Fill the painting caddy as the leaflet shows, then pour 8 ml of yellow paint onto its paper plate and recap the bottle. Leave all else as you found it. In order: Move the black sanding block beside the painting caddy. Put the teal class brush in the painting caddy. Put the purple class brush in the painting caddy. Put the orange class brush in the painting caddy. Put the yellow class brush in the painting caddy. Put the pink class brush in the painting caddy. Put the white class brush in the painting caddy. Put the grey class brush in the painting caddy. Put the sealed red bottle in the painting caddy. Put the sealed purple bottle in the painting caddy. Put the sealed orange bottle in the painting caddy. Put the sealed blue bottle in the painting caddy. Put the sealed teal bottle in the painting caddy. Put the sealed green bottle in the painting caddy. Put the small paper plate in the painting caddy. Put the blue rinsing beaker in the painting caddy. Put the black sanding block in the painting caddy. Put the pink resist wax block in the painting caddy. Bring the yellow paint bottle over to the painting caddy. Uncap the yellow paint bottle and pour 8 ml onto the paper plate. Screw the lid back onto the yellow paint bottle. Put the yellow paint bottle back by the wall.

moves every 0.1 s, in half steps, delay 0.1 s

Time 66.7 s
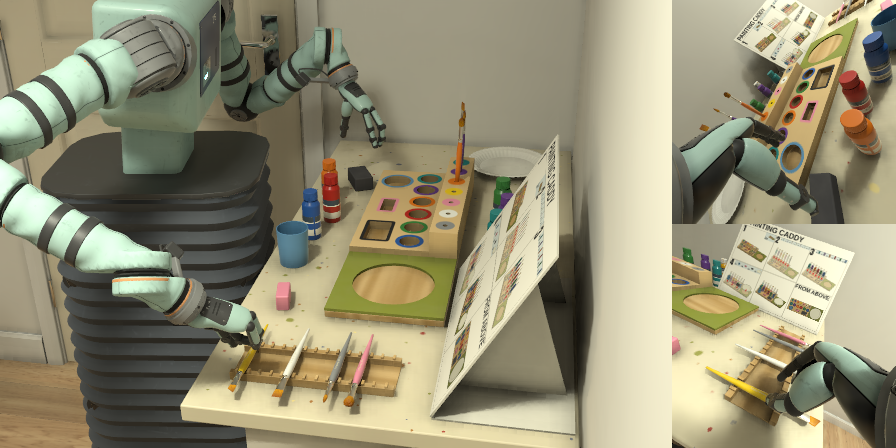C526 R458682524513590543596500472011t512523605i513556606m505537562e370609532 L506666688500600500427500568080t512507604i518415605m503415605e441661742

R498504498
hold
hold
R502516502500496502500
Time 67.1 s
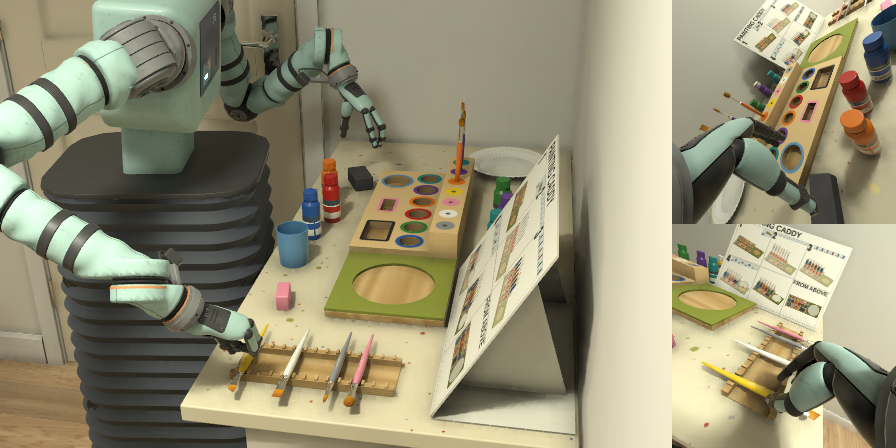C526 R458684523513589543596500471011t512523605i513556606m505537562e370611533 L506666688500600500427500568080t512507604i518415605m503415605e441661742

R504534502500490502500t500503500i500495500
R504524502t500505500i500493500
R500508500t500505500i500493500
R500500500t500505500i501492500
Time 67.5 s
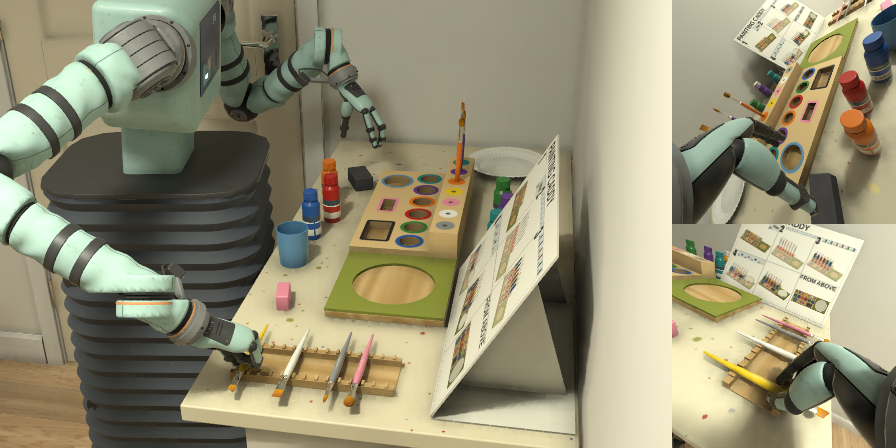C526 R458689523510589544597501475005t512526605i513551606m505537562e372615532 L506666688500600500427500568080t512507604i518415605m503415605e441661742

R500498502t500505500i501492499
Rt500502499i501495498
R500500502t500505498i501494497m500500498
Rt501506498m500500497
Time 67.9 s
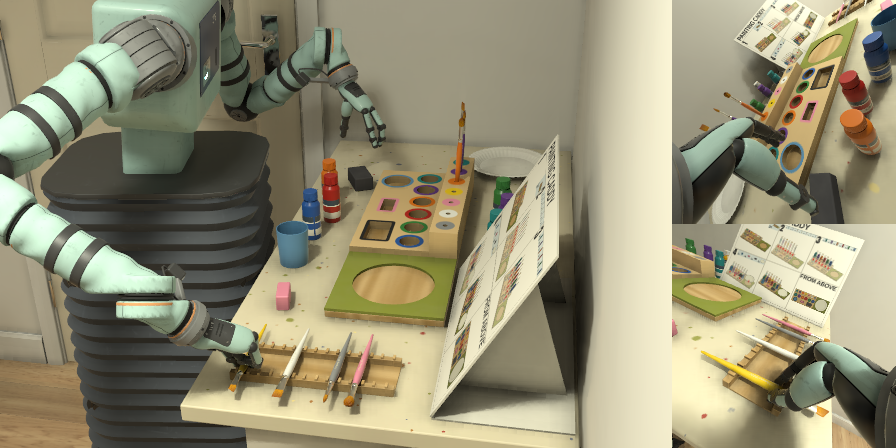C526 R458690523510590543597501475003t512527605i513547606m505537562e372616532 L506666688500600500427500568080t512507604i518415605m503415605e441661742

R498498500
Rt501505499i501496499m500500497
hold
R500492502
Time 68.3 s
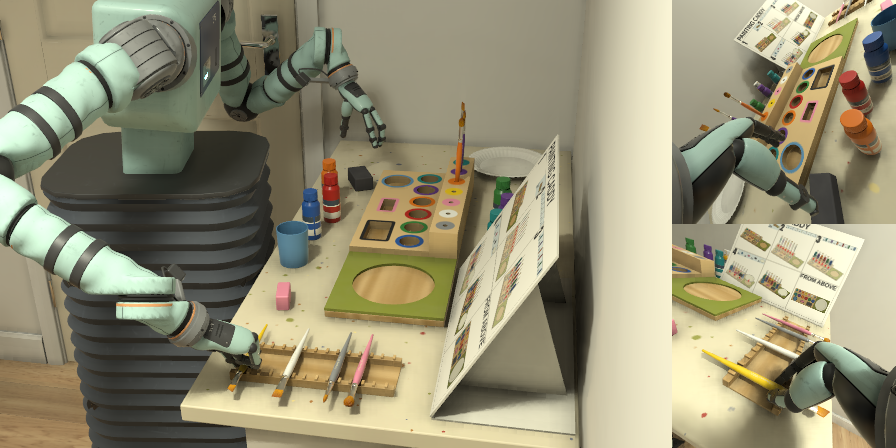C526 R458690523510590543597501475002t513528605i514548606m505537559e372616532 L506666688500600500427500568080t512507604i518415605m503415605e441661742

R500468502498496496500
R500440502496492492500
R498420502491486488500
R498412504487478483500t500506498i500494498m500500498
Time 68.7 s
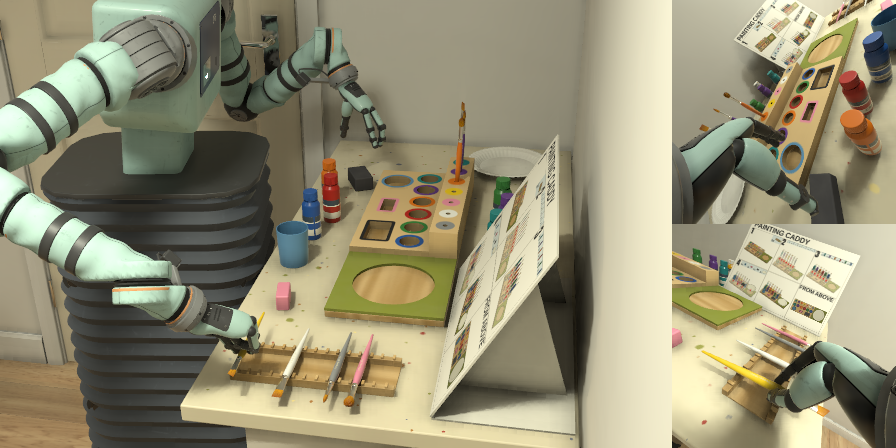C526 R458681523512590541598496479002t513528605i514548606m505537558e370613533 L506666688500600500427500568080t512507604i518415605m503415605e441661742

R498408506485474479500e472508530
R500408506487474477500i501494498e476536537
R505410510487474477500e486548535
R511414519485474477500e495532520
